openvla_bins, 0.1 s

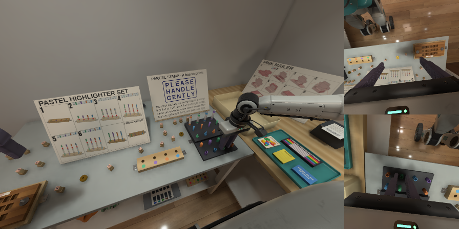R 259 154 568, 0 74 67, -95 21 -23, 26. L -398 94 228, 0 74 67, -94 22 -24, 128. Base. Head -19 42. Camera 1315, 0 -74 -67

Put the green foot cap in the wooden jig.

128 129 128 128 128 128 53 128 128 128 128 128 128 255 128 128 128 128 128
